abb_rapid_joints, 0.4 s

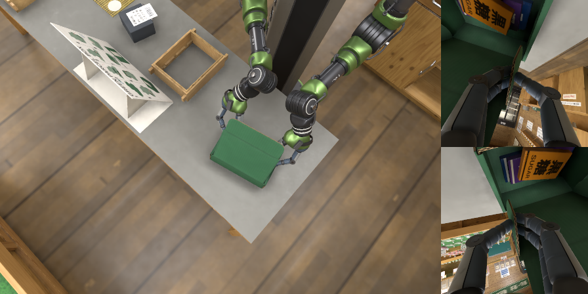R joints -10 -17 108 -43 -83 -35, 466 -258 157, 65 -10 -75, 39 89 23, 0, tips 0 -9 144, 12 5 145, -12 5 146. L joints -39 7 84 -39 -72 -47, 557 -74 161, 53 -41 -75, 35 90 -25, 0, tips 0 6 144, 12 -7 146, -12 -9 145. Torso joints 801. Base. Camera 830 -288 1167, -29 1 -96, -12 99 5
T_ROB_R: MoveAbsJ [-10.2,-17.0,107.9,-43.4,-83.1,-34.8], vmax, fine, tool0;
T_ROB_R: g_MoveTo 0.0;
T_ROB_R: Set_thumb [0.0,-9.1,144.1];
T_ROB_R: Set_index [11.5,5.4,145.4];
T_ROB_R: Set_middle [-11.5,5.5,145.8];
T_ROB_L: MoveAbsJ [-38.8,7.2,84.2,-39.4,-72.4,-47.2], vmax, fine, tool0;
T_ROB_L: g_MoveTo 0.0;
T_ROB_L: Set_thumb [0.0,6.2,144.2];
T_ROB_L: Set_index [11.5,-7.2,146.0];
T_ROB_L: Set_middle [-11.5,-9.3,145.2];
Set_torso [800.8];
Set_base [0.0,0.0,0.0];

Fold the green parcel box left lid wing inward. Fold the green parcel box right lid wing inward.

T_ROB_R: MoveAbsJ [-13.8,-20.9,104.8,-49.7,-75.6,-24.6], vmax, fine, tool0;
T_ROB_R: Set_thumb [0.0,5.9,136.6];
T_ROB_R: Set_index [11.5,-11.6,135.4];
T_ROB_R: Set_middle [-11.5,-3.2,141.9];
T_ROB_L: MoveAbsJ [-39.7,2.4,84.2,-44.5,-63.1,-39.7], vmax, fine, tool0;
T_ROB_L: Set_thumb [0.0,-8.0,137.4];
T_ROB_L: Set_index [11.5,10.4,136.7];
T_ROB_L: Set_middle [-11.5,-0.2,140.9];
Set_base [0.0,-0.1,0.0];
